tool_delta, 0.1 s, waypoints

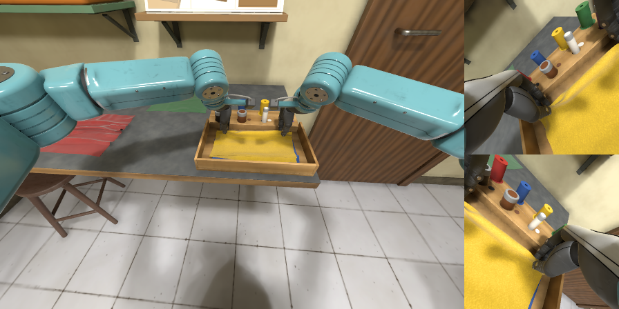R 164 315 407, 0 100 -2, 7 2 100, 0, tips 15 40 124, 21 54 125, 4 52 123. L -23 314 419, 0 100 -2, -7 -2 -100, 0, tips 16 -40 124, 21 -54 125, 4 -52 124. Base. Head 4 46. Camera 353, 0 72 69, 100 0 0

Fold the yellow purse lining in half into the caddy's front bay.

R500500503t501501499i500498499m500500500 L500499503498500500500t501499500i501501499m500500500 B500499500 E496500
